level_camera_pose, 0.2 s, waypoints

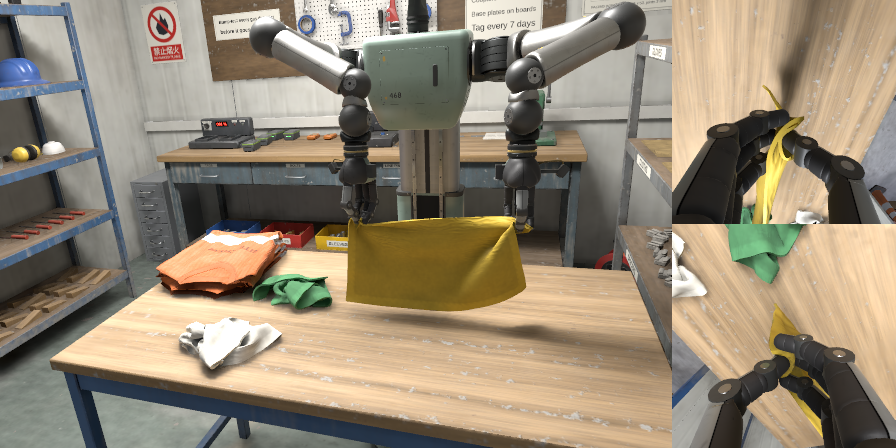R 21 406 1195, -4 99 -13, 70 12 71, 1, tips 0 -3 142, 23 0 143, 0 15 149, -23 1 144. L 371 408 1069, -4 99 -13, -24 -13 -96, 3, tips 0 7 142, 23 -4 144, 0 -13 147, -23 -5 144. Base. Camera 1449, -3 33 94, 100 8 0
R505602549496599487570512571001t500500500i500500500m500500500r500500500 L593602517496599487476487404003t500500500i500500500m500500500r500500500 B500500500

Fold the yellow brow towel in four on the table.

R505607551496599487570512570000t500510495m500483494r500499499 L593607520497599488476488404000t500491496m500510496r500502499
